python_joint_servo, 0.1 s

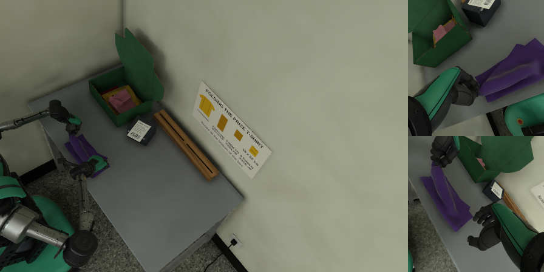R joints 68 63 -89 127 40 -52 49, 409 -122 101, 0 0 -100, 88 48 0, 40, tips 14 19 124, 21 74 125, 4 75 125, -13 75 122, -28 77 109. L joints 19 14 -24 112 11 -105 32, 425 123 84, -34 -2 -94, -94 -9 34, 0, tips 13 -49 120, 19 -58 126, 4 -55 124, -12 -50 122, -27 -52 109. Torso joints 313. Base. Camera 131 -797 1534, 48 30 -82, 74 -65 19
right.servo_j([1.181, 1.097, -1.554, 2.218, 0.694, -0.915, 0.857])
right.gripper.move(0.040)
right.move_thumb(0.014, 0.019, 0.124)
right.move_index(0.021, 0.074, 0.125)
right.move_middle(0.004, 0.075, 0.125)
right.move_ring(-0.013, 0.075, 0.122)
right.move_little(-0.028, 0.077, 0.109)
left.servo_j([0.334, 0.242, -0.417, 1.953, 0.184, -1.841, 0.566])
left.gripper.move(0.000)
left.move_thumb(0.013, -0.049, 0.120)
left.move_index(0.019, -0.058, 0.126)
left.move_middle(0.004, -0.055, 0.124)
left.move_ring(-0.012, -0.050, 0.122)
left.move_little(-0.027, -0.052, 0.109)
torso.move(0.313)
base.move(0.000, 0.000, 0.000)

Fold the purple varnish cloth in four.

right.servo_j([1.181, 1.083, -1.553, 2.206, 0.694, -0.917, 0.858])
right.move_thumb(0.015, 0.020, 0.124)
right.move_ring(-0.013, 0.074, 0.122)
right.move_little(-0.028, 0.076, 0.109)
left.move_thumb(0.019, -0.070, 0.109)
left.move_index(0.019, -0.037, 0.117)
left.move_middle(0.005, -0.048, 0.120)
